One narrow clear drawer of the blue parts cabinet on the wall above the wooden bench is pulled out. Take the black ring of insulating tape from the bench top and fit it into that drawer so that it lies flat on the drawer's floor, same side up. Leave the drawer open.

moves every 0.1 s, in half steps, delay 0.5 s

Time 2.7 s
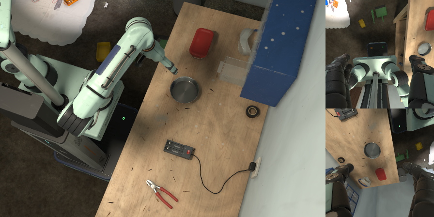C569 R478797410518596519427500569148t500418677i515573678m485604671e407756334 L392765485500600500594500466152t500592677i515409678m485409678e316734462

R575564462508530480500t500504500
R576564464507530478500t500504500
R576566464507530478500t500504500
R577566466505530479500t500504500
R572562470503528480500t500504500e525480523
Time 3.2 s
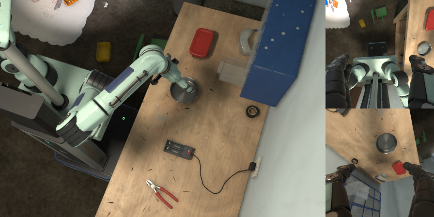C569 R499814399537590522447501585143t500423677i515573678m485604671e406762328 L392765485500600500594500466152t500592677i515409678m485409678e316734462

R564554472503524480500t500504500e531478527
R559550476502522482500t500504500e538472533
R556548478500522483500t500504499e548472538
R554546480499520485500t500504499
R555544482499518485500t500504499
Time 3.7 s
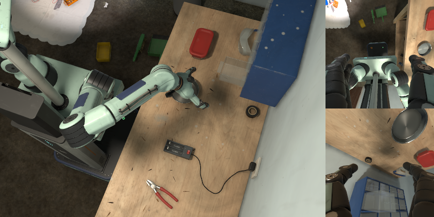C569 R520832390556581514473502596136t500430677i515573678m485604672e410759330 L392765485500600500594500466152t500592677i515409678m485409678e316734462

R555544482499518485500t500504499
R553542483499518485500e570520504
R555540482500518487500t500501500e570530498
R556540484500516487500e572540493
R558542483497516486500e576548492
